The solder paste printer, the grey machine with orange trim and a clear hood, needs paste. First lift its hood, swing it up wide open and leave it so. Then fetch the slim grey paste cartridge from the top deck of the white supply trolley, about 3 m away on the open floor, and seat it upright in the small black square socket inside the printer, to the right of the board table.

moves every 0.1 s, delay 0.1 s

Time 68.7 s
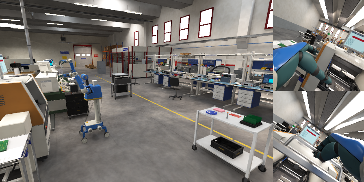C513 R115532980448570451437430466000t515541623i521549625m505545621e163591999 L180581858409535523529514595096t515512623i521394624m504394625e266644875

Rt505536480
hold
hold
R500501500t504533483i498479489
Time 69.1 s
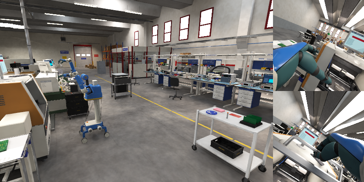C513 R114530979446569451439428466000t515541624i521549625m505545621e165591999 L180581858409535523529514595096t515512623i521394624m504394625e267644875

Rt502516494i499490496m500499499
Rt500499500i500500499m500501500
Rt500496500i500501499m500502500
Rt500495500i500503499m500504500
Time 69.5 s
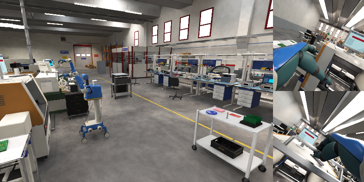C513 R114530979446568450439428467000t516540624i521551625m506546621e163591999 L181581858409535523529514595096t515512623i521394624m504394625e267644875

Rt500487500i501516501m500510501
Rt499484501i500520501m500522504
Rt499487501m499520504
Rm499515502
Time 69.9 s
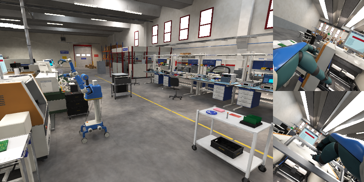C513 R114530978446568451439428466023t515527624i522567625m506562624e163591999 L181581857409534523529514595096t515512623i521394624m504394625e267644875

Rt500497500i500503500
Rt500498500
hold
hold
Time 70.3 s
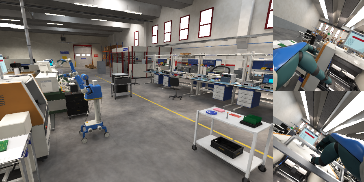C513 R113530978446568451439428467034t515523624i521572625m505572625e163591999 L181581858409534523529514595096t515512623i521394624m504394625e267644875

R505496506t500498500
R512491511m499501500
R522486520499501500500t500497500
R531484528499502500500t500499500
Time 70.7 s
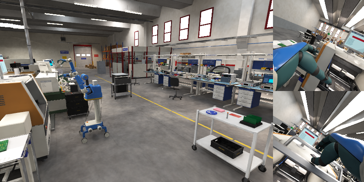C513 R116529980446568451439428467036t515521624i521572625m504572625e166590999 L180581857409535523529514595096t515512623i521394624m504394625e266644875

R532495536498505498500
R527512541497507496500e487509538
R519529544496510495500t500501500
R513539544496511494500
